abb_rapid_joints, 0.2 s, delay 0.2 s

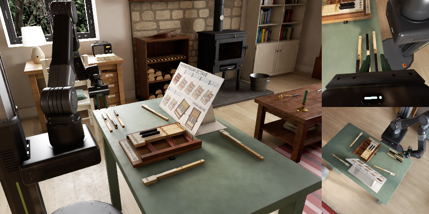R joints -67 46 102 -14 75 -10, 278 221 79, -5 -70 -71, -100 7 0, 29. Torso joints 431. Base. Camera 14 -1006 581, 42 82 -39, 89 -46 -3
MoveAbsJ [-67.0,46.4,102.2,-13.9,75.0,-10.2], vmax, fine, tool0;
g_MoveTo 29.0;
Set_torso [430.8];
Set_base [0.0,0.0,0.0];

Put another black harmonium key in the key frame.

MoveAbsJ [-66.8,47.4,102.8,-14.1,73.4,-9.9], vmax, fine, tool0;
Set_base [0.0,0.1,0.0];
